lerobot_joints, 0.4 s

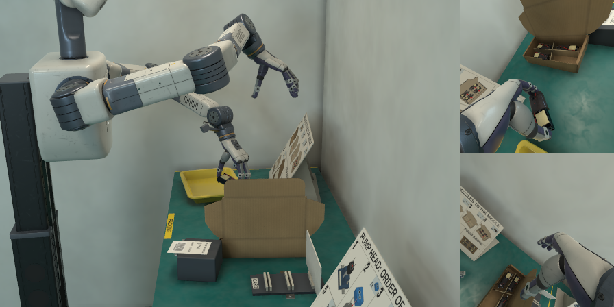R joints 105 13 -85 81 -111 87 -112, 624 23 472, 0 0 -100, 100 0 0, 96, tips 15 -12 123, 21 106 124, 4 106 125, -13 107 122, -28 104 102. L joints 71 55 -95 100 81 -45 2, 510 205 137, -21 4 -98, -70 69 18, 85, tips 15 3 124, 24 -98 126, 6 -98 125, -10 -42 56, -22 -42 51. Torso joints 816. Base. Camera 266 -1666 846, 12 94 -31, 99 -14 -2
{"right_j1.pos": 105.0, "right_j2.pos": 12.7, "right_j3.pos": -85.1, "right_j4.pos": 80.9, "right_j5.pos": -111.2, "right_j6.pos": 86.5, "right_j7.pos": -112.0, "right_grip.pos": 100, "right_thumb_x.pos": 15.0, "right_thumb_y.pos": -12.0, "right_thumb_z.pos": 123.1, "right_index_x.pos": 21.1, "right_index_y.pos": 105.6, "right_index_z.pos": 124.2, "right_middle_x.pos": 4.0, "right_middle_y.pos": 106.3, "right_middle_z.pos": 125.3, "right_ring_x.pos": -12.5, "right_ring_y.pos": 106.7, "right_ring_z.pos": 121.6, "right_little_x.pos": -28.1, "right_little_y.pos": 104.4, "right_little_z.pos": 102.2, "left_j1.pos": 71.0, "left_j2.pos": 55.0, "left_j3.pos": -94.6, "left_j4.pos": 99.8, "left_j5.pos": 81.4, "left_j6.pos": -45.2, "left_j7.pos": 2.3, "left_grip.pos": 89, "left_thumb_x.pos": 14.6, "left_thumb_y.pos": 2.6, "left_thumb_z.pos": 124.5, "left_index_x.pos": 23.6, "left_index_y.pos": -97.6, "left_index_z.pos": 125.7, "left_middle_x.pos": 6.1, "left_middle_y.pos": -97.9, "left_middle_z.pos": 125.4, "left_ring_x.pos": -9.8, "left_ring_y.pos": -42.1, "left_ring_z.pos": 56.5, "left_little_x.pos": -21.9, "left_little_y.pos": -41.8, "left_little_z.pos": 50.9, "t1.pos": 816.2, "forward.pos": 0.0, "left.pos": 0.0, "turn_left.pos": 0.0}

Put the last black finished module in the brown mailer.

{"right_j1.pos": 105.1, "right_j2.pos": 12.7, "right_j3.pos": -85.0, "right_j4.pos": 80.9, "right_j5.pos": -111.2, "right_j6.pos": 86.6, "right_j7.pos": -112.1, "right_grip.pos": 100, "right_thumb_x.pos": 14.9, "right_thumb_y.pos": -12.0, "right_thumb_z.pos": 123.1, "right_index_x.pos": 21.1, "right_index_y.pos": 105.6, "right_index_z.pos": 124.3, "right_middle_x.pos": 3.9, "right_middle_y.pos": 106.3, "right_middle_z.pos": 125.3, "right_ring_x.pos": -12.6, "right_ring_y.pos": 106.7, "right_ring_z.pos": 121.6, "right_little_x.pos": -28.1, "right_little_y.pos": 104.4, "right_little_z.pos": 102.2, "left_j1.pos": 71.0, "left_j2.pos": 39.3, "left_j3.pos": -95.1, "left_j4.pos": 100.9, "left_j5.pos": 61.1, "left_j6.pos": -55.4, "left_j7.pos": 45.1, "left_grip.pos": 73, "left_thumb_x.pos": 15.4, "left_thumb_y.pos": -15.6, "left_thumb_z.pos": 125.5, "left_index_x.pos": 22.9, "left_index_y.pos": -87.7, "left_index_z.pos": 127.1, "left_middle_x.pos": 6.1, "left_middle_y.pos": -87.6, "left_middle_z.pos": 125.2, "left_ring_x.pos": -9.9, "left_ring_y.pos": -42.3, "left_ring_z.pos": 56.4, "left_little_x.pos": -21.5, "left_little_y.pos": -41.8, "left_little_z.pos": 50.8, "t1.pos": 815.3, "forward.pos": 0.0, "left.pos": 0.1, "turn_left.pos": 0.0}
